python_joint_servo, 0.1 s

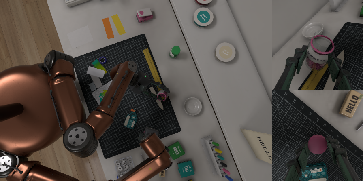R joints 106 22 -60 63 -95 102 -127, 646 104 62, 0 0 -100, 15 -99 0, 44. L joints 144 -9 132 140 -39 -78 35, 623 332 85, 86 5 -51, -26 -82 -50, 51. Torso joints 162. Camera 536 203 1067, -5 9 -100, 91 42 0
right.servo_j([1.845, 0.388, -1.047, 1.094, -1.662, 1.784, -2.211])
right.gripper.move(0.044)
left.servo_j([2.518, -0.152, 2.302, 2.440, -0.688, -1.355, 0.603])
left.gripper.move(0.051)
torso.move(0.162)

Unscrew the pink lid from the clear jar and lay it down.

right.servo_j([1.805, 0.394, -1.070, 1.121, -1.683, 1.753, -2.172])
right.gripper.move(0.035)
left.servo_j([2.518, -0.152, 2.302, 2.441, -0.687, -1.355, 0.603])
left.gripper.move(0.042)
